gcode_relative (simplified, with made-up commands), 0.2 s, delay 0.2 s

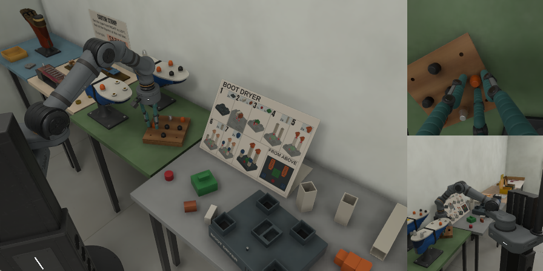R 345 -497 48, 0 0 -100, 15 99 0, 35. Base. Camera -899 -469 992, 75 -16 -65, -24 -97 -4

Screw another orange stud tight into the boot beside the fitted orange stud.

G91 G1 X-0.1 Y0.2 Z-0.5 A0.0 B0.0 C0.0 S18.6
